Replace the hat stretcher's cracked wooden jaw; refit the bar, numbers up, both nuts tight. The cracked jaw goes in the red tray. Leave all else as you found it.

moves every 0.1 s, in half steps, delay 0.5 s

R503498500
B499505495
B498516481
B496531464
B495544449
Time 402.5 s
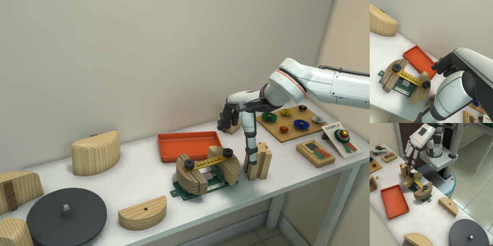C536 R544671466500600499461501592136t521485675i530648677m506649678r482650673l460647646e659609401

B495552440
B495555436
B495551441
B496543449
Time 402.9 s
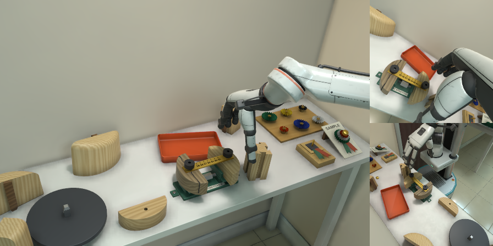C536 R544671469500600499466501594136t521484675i530648677m506649678r482650673l460647646e654609398

B497528465
B498513482
hold
hold
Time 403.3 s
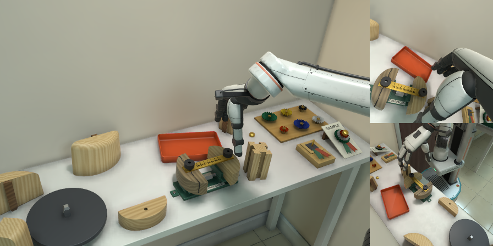C536 R539671478500600499483501599136t521484675i530648677m506649678r482650673l460647646e634609388

R500500500
hold
hold
hold
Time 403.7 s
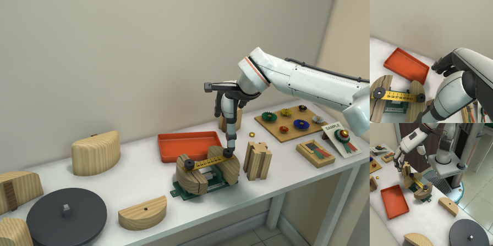C536 R538671481500600499490501599136t521484675i530648677m506649678r482650673l460647646e628609385

hold
hold
Ri501500500m501500500r500478502l501493503
Ri503500500m502500500r500439488l503462509
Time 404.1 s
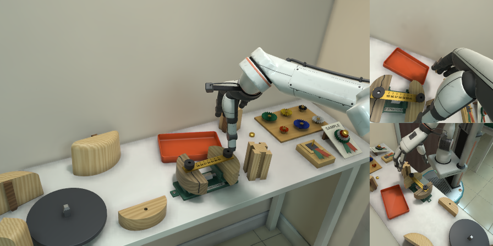C536 R538671481500600499490501599136t521484675i530648677m506649678r482650673l460647646e628609385

Ri503500500m503500500r503413448l509419487
Rr504436425l509419447
Rr502474444l505454435
Rr501497477l501491459
Ri501500500l501501487
Rt500501500i501496501m500498500r501501494l501502494
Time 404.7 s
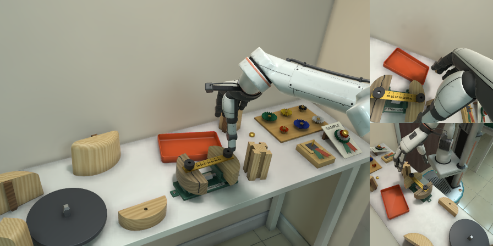C536 R538671481500600499490501599136t521485675i532648677m507649678r482602667l462619654e628609385

R507504502500490500500t500507501i500490501m500493500
R512510506500478500500t500512501i500486501m500488500r500501496
R518516509500470500500t500515501i500489500m500488500
R519522511501466502500t500513500i500489500m500488500
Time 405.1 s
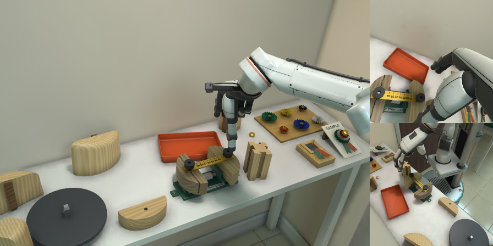C536 R538671481500600499490501599136t521484675i533648677m509649678r486556600l469554590e628609385

R519530511501468502500t500512500i500490500m500488500
R515534509501472502500t500513500i500489500m500488500
R509536505501480502500t500513500i500489500m500488500
R507532502501490502500t500511500i500489500m500488500
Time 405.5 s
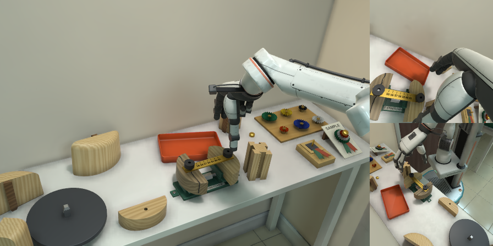C536 R539672482501600499479501598121t522494676i534635678m509639678r486557594l470556585e629609383

R506518501t500510500i500489500m500488500
R503506500t500509500i500488500m500488500
Rt500509500i500488500m500488500
Rt500509500i500488500m500488500
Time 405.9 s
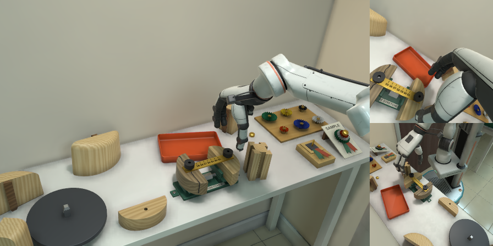C536 R542679484501600500457501590090t522511677i534622678m509624678r486557594l470556585e630610380

Rt500509500i500494500m500495500
Rt500508500i500496500m500495500
Rt500505499i500495499m500496499r500500499l500500499
Rt500499500i500499500m500499500
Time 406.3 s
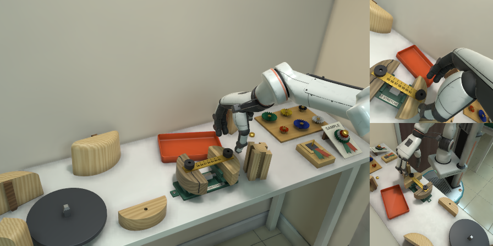C536 R543683485500600500455500589062t522524677i533606678m509608678r486557594l470556585e630610380

Rt500502500i500499500m500499500
R504498499t501515497i499494498m500493498r500501497l501500497
Rt500501500i500501500m501500500r500500501l501500500
Rm500502501r500500501
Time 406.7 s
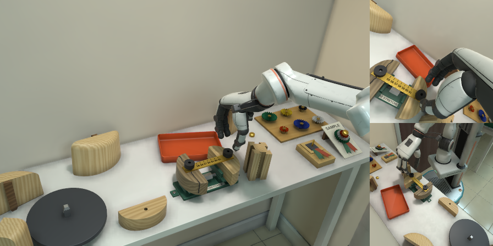C536 R543683485500600500455500589042t522534677i533597678m509599678r486557594l470556585e630610380

hold
Rl500500501
hold
R501504502
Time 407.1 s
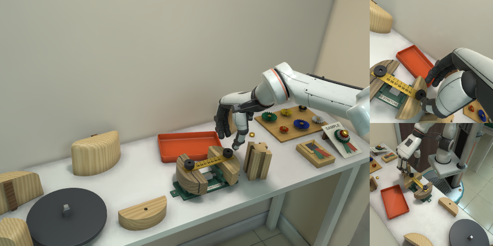C536 R543683485500600500455500589028t522543675i533592677m509594677r486557592l470556583e630610379

R501510502
R502512499
R502510499
R502510499
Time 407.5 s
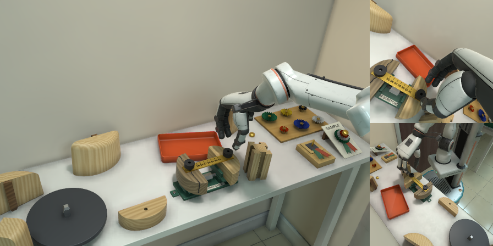C536 R543683485500600500455500589040t521536676i534597678m509597678r486557594l470556585e630610379

R503512500
R501510502
R501510502
R502510499
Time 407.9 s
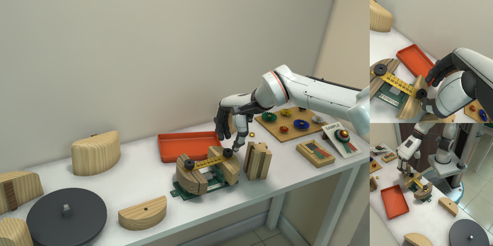C536 R543685485500600500455500589040t521536676i534597678m509597678r486557594l470556585e630610380

R502510499
R503510500
R501510502
R500510500
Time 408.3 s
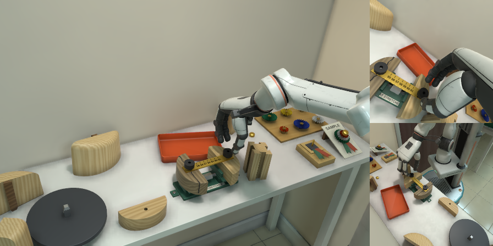C536 R543688485500600500455500589040t521536676i534597678m509597678r486557594l470556585e630610380

R502510499
R502512499
R503510500
R503510500
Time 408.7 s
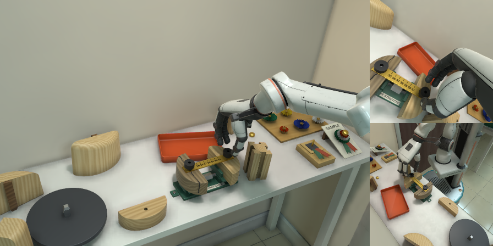C536 R543690485500600500455500589040t521536676i534597678m509597678r486557594l470556585e630610380

R502510499
R502510499
R502510499
R501510502
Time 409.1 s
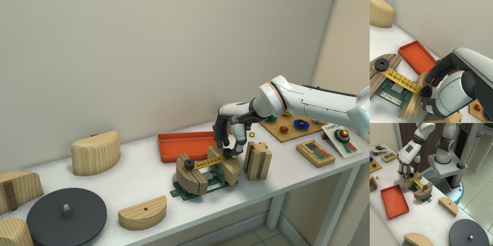C536 R543693485500600500455500590040t521536676i534597678m509597678r486557594l470556585e629609381

R501510502
R502510499
R502510499
R502510499
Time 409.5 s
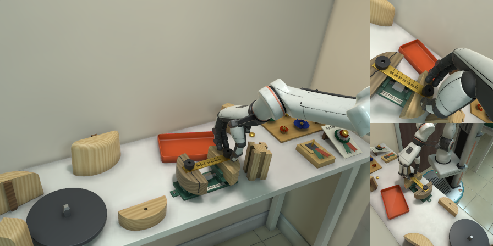C536 R543695485500600500455500590040t521536676i534597678m509597678r486557594l470556585e629609381

R503498500
hold
hold
hold
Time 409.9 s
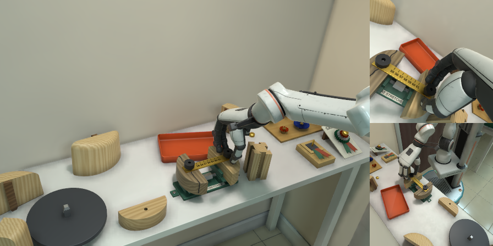C536 R543697485500600500455500590040t521535676i534597678m509597678r486557594l470556585e629609382

hold
hold
R503490500
R503484507
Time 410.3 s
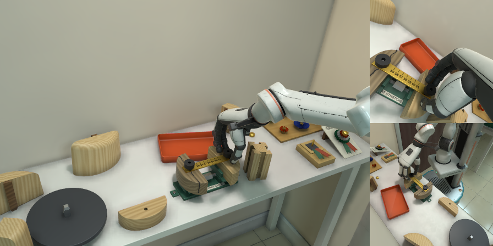C536 R543697485500600500455500590040t521535676i534597678m509597678r486557594l470556585e629609382

R507486528
R508496548
R497498551t500501500
R486498543
R472500525t503511499
R464500506t507511500
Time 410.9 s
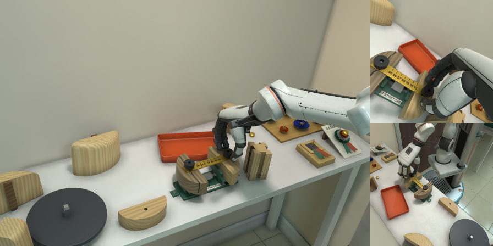C536 R544695487500600500455500590041t522535676i534597678m509597678r486557594l470556585e628609382

R462498485t511509500
R471500467t512502501
R492500458t510494501
R513502459t505489502
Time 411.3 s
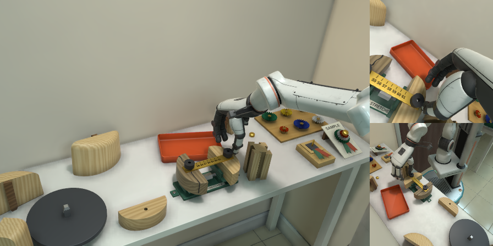C536 R542695496500600500455501589044t513532676i534597678m509597678r486557594l470556585e622608389

R533502471t500486503
R543502486t495484503
R543502509t491485502
R535504531t489491501
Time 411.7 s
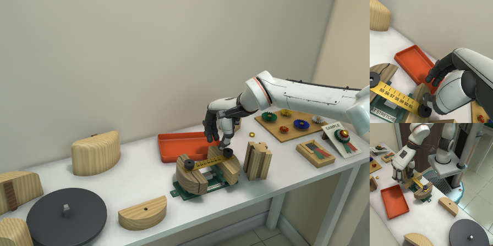C536 R536694492500600500455500589027t526549674i534597678m509598678r486557594l470556585e622608389

R514504543t488500500
R491504543t489507499
R470502530500500500500t493512499
R456500510t499513499
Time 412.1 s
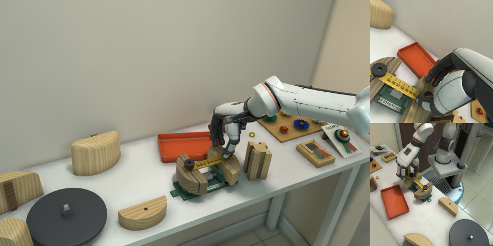C536 R542694489499600500456500590047t533529678i534597678m509598678r486557594l470556585e627609383

R457498486t505511499
R468498464t510507500
R491500451t511499501
R515502449t509492502
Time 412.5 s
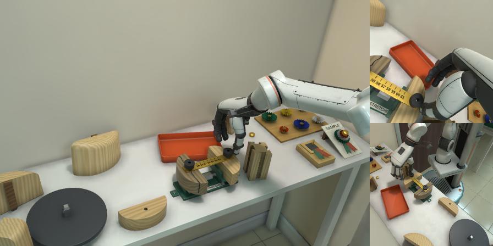C536 R542694497500600499455501589048t513527677i534597678m509598678r486557594l470556585e622608389

R540502457t504485503
R550502467t498481504
R515502483t492483503
R472502497t492491501
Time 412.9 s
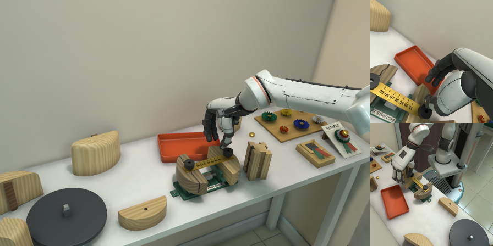C536 R535694492500600500455500589026t520550674i534597678m509598678r486557594l470556585e622608389

R486500511t496501500
R529500520t498505499
R556498524
R552498523t498507499
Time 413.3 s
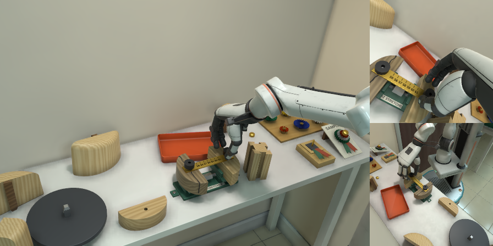C536 R541694485499600500456500590042t525533677i534597678m509598678r486557594l470556585e628609382

R519498495t499507499
R481500464t500502500
R452498467
R444498491t500499500
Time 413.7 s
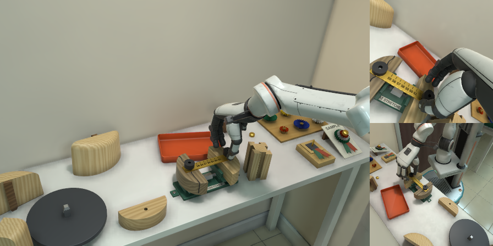C536 R543694489500600499456501590045t522531677i534597678m509598678r486557594l470556585e627609383

R482500512
R530500522
R557498526
R557500526t492501500
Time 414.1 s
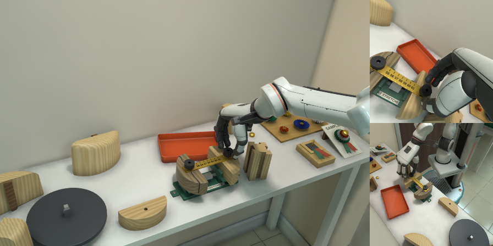C536 R541694485500600500456500590039t521537677i534597678m509598678r486557594l470556585e628609382

R527500499t488502500
R488498469t489506499
R454500468t498502500
R445498493
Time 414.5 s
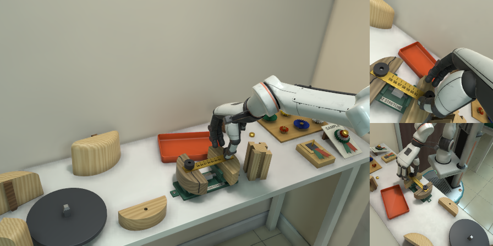C536 R542694488499600499456501590042t535534677i534597678m509598678r486557594l470556585e627609383

R483500514t502499500
R532500523
R555498527t500501499
R556500524t493502499
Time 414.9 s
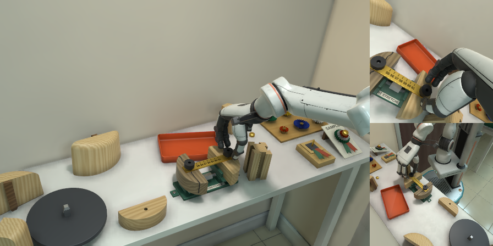C536 R541694485500600500456500590039t519536677i534597678m509598678r486557594l470556585e628609382

R529500497t488503500
R490498469t486507499
R455498470t496502500
R447498494t499500500
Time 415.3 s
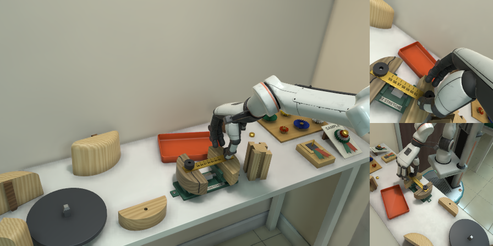C536 R542694488499600499456501590042t535533677i534597678m509598678r486557594l470556585e627609383

R483500514t502499500
R532500523t502500500
R557498526
R557500526
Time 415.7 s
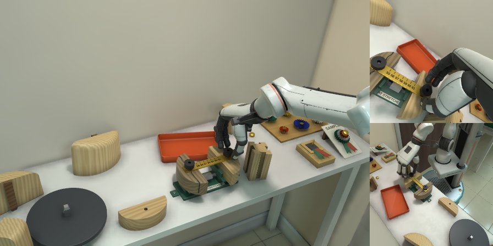C536 R541694485500600500456500590039t519537677i534597678m509598678r486557594l470556585e628609382

R528500500t488503500
R490498472t490504499i500497500m500497500
R482500468t498500500i500495500m500494500
R494500487i500494500
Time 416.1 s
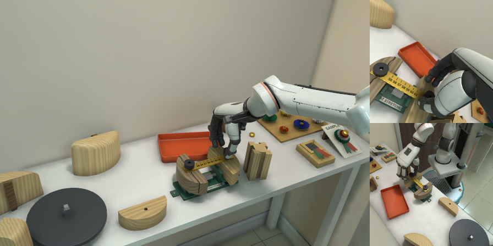C536 R542694488499600499456501590042t535533677i534597678m509598678r486557594l470556585e627609383

Ri500494500m500494500
Ri500494500m500494500
Ri500494500m500494500
Ri500499500m500494500
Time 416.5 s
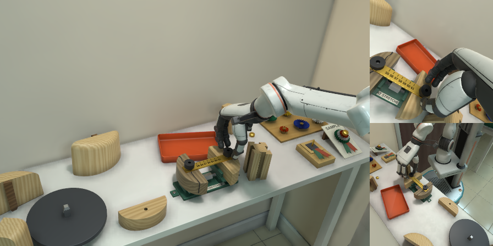C536 R543694485500600500456500590038t521535677i534594678m509595678r486557594l470556585e629609381

Rm500494499
Rt501506499i500496499m500498499
Rt501514497i499492498m500495497r500500497l500500497
Rt502521495i498488497m500491496r500500496l501500496
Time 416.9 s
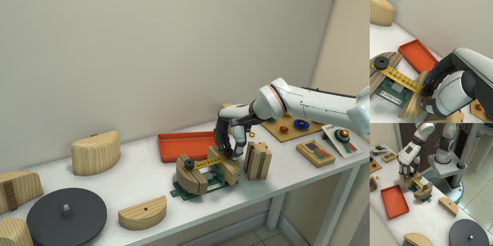C536 R543694485500600500455500590031t521534677i534588679m509587678r486557594l470556585e629609381

Rt502523493i497486495m500489494r500500496
Rr500500496l501501496
R502496499t502523494i498485495m499488495r500500496
R502492499t502522494r500500496l501501497
R502486499r499501496l500501497
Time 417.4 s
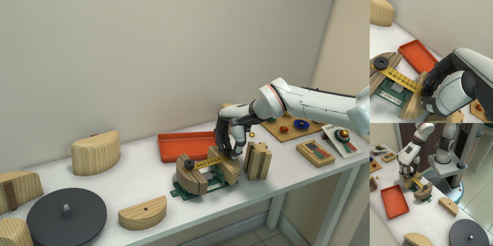C536 R543694485500600500455500590023t521541676i534586678m509585678r486557592l470556583e629609381

R502482499r499501496l500501497
R502482499
Rr500501497l500501497
R502500499
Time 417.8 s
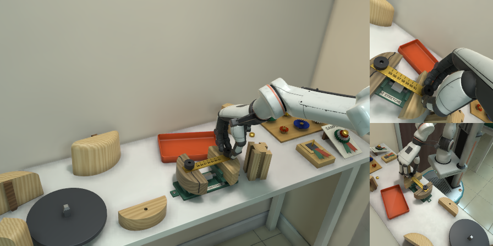C536 R543694485500600500456500590022t522542676i534586678m509584677r486557587l470557578e629609381

hold
R501498502t503523493r500502498l500501499
R498490507
R491482515
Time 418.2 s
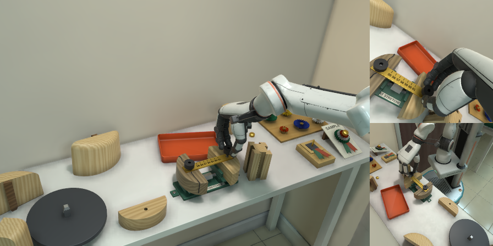C536 R543692485500600500456500590021t521542676i535585678m509584678r486558583l469558575e629609381

R478484533r499502499
R469496548
R474508541
R483514527
R493518513
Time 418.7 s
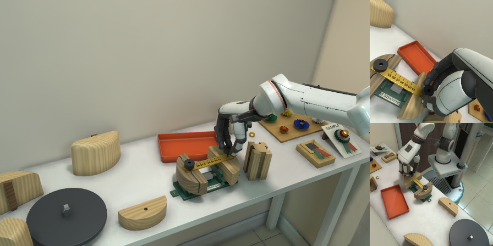C536 R543690486500600500455500590021t521542676i535585678m509584678r486560580l469560572e628609382

R498522504
R500522500
R502520499
R503512500
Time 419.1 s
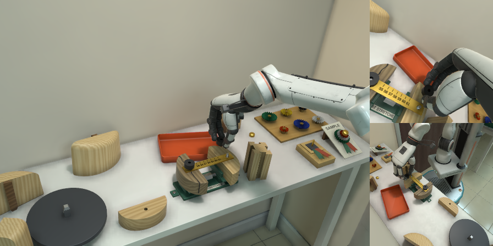C536 R537690495500600499455501590021t521542676i535585678m509584678r485561579l469560572e621608390

hold
R502500499
hold
Rt503517495i497489496m500492496
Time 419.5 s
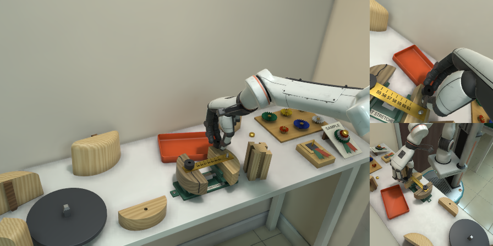C536 R536695496500600499455500590021t521542676i535585678m509584678r485561579l469560572e620608391

Rt501506499i499496499m500497499
Rt500499500i500501500m500501500
Ri501502500
Rt500499500i500502500m500502500
Rt500498500i500502500m500502500
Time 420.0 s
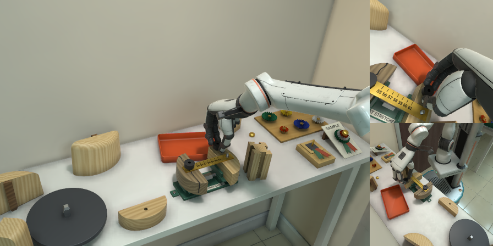C536 R536696496500600500456500590021t521542676i535585678m509584678r485561579l469560572e620608391

Rt500496500i500506500m500507500r500499502l500499502
Rt500496500i500507500m500509500l500500504
Rt501499500i499505500m500506500r500497508l501498505
Rt501502500r500498505l502497508
R503496500r501496506
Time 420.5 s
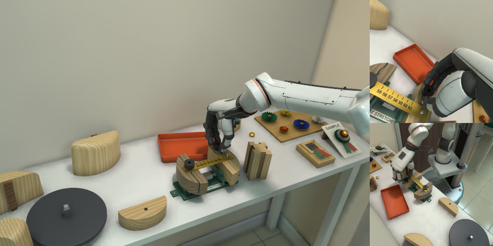C536 R536696496500600500456500590026t521539676i535588678m509586678r485561579l469560572e620608391

R503484500t500502500r500497505l500500502
R502470499r500498504l500500503
R494460489r500500503
R482460478t500498500i500503500m500503500r500501502l501499503
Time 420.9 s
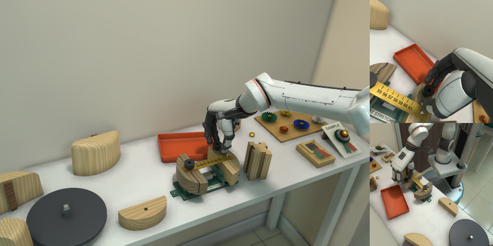C536 R536696496500600500455500590037t521536676i534594678m509594678r486559585l469558577e620608391

R464472459r500501502
R449488441r500501502
R439498431
R439500431500500500500
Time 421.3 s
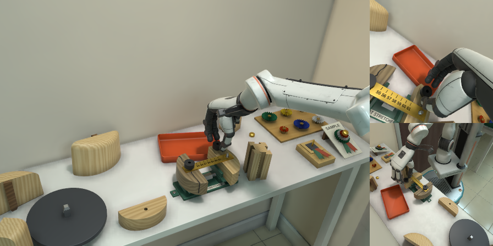C536 R536692496500600500456500590035t521538676i534594678m509594678r486555591l469556583e621608390

R443500436
R448500442
R463500458
R477498472
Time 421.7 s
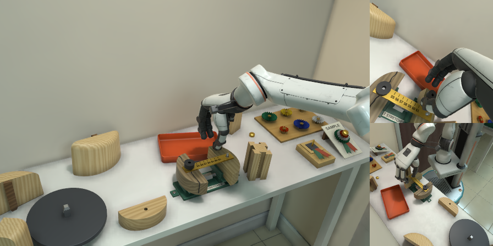C536 R527688486500600500456500590039t521536676i534597678m509597678r486556593l470556585e622608390

R490498488
hold
hold
hold
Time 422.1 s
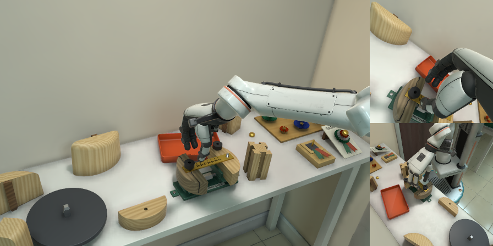C536 R515688473501600501456500590039t521536676i534597678m509597678r486557594l470556585e621608391

R504508499
R503520497
R503530497
R503532503
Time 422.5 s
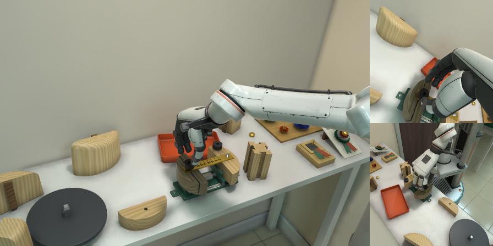C536 R513688470500600500456500590039t521536676i534597678m509597678r486557594l470556585e620608391

R506522526
R508506548
R500498551
R487498544
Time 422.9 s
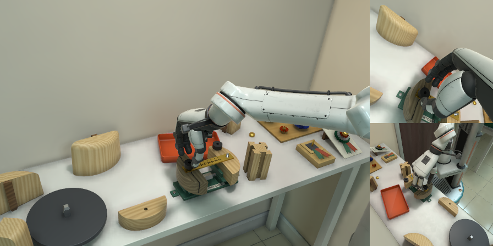C536 R513691470500600500456500590040t521536676i534597678m509597678r486557594l470556585e620608391

R470498527t504511500
R462498507t508512500
R465496485t512510500
R471498467t515504500
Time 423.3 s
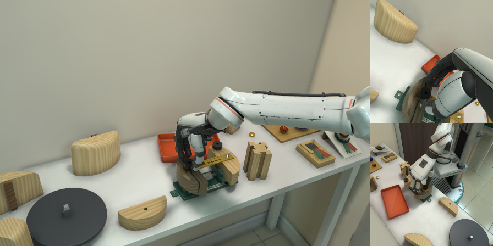C536 R514695476500600499455501590048t520527677i534597678m509597678r486557594l470556585e617609394

R492500458t512495501
R514502460t506490502
R533500474t501488502
R542500489t495487502
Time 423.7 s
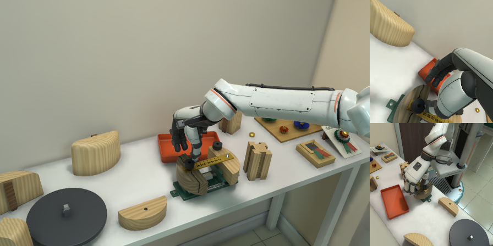C536 R508695481501600499455501589034t513542675i534597678m509597678r486557594l470556585e611609397

R542500510t492487502
R534500529t490492501
R514502543t489501500
R492502545t489508499
